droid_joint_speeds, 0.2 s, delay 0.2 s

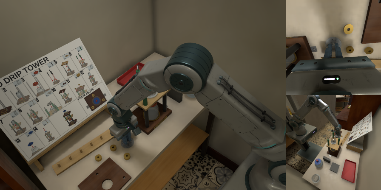R joints -24 46 -7 96 8 39 10, 575 177 26, 0 0 -100, -5 100 0, 11. Torso joints 434. Camera 88 473 844, 54 -46 -70, -69 -72 -7

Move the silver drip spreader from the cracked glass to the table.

[0.00, 0.01, 0.00, 0.00, 0.00, -0.01, 0.00, 0.73, 0.001]
